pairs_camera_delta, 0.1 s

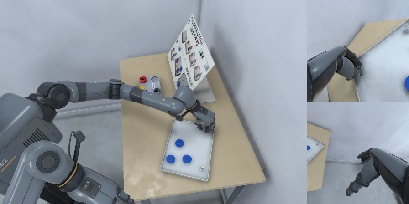R -111 260 583, 9 62 78, 89 30 -34, 96, tips 17 -13 122, 29 106 123, 6 107 125, -18 107 121. L 237 125 1017, 9 62 78, -95 -17 25, 9, tips 17 -34 124, 25 -60 125, 6 -58 125, -13 -40 67. Base. Camera 915, -9 -62 -78

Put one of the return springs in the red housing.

L: grip=-9 thumb thumb_x=+0 thumb_y=-2 thumb_z=+0 index index_x=+0 index_y=+4 index_z=+0 middle middle_x=+0 middle_y=+4 middle_z=+0 ring ring_x=+0 ring_y=+0 ring_z=+0 | base forward=+0 left=+0 turn_left=+0.0
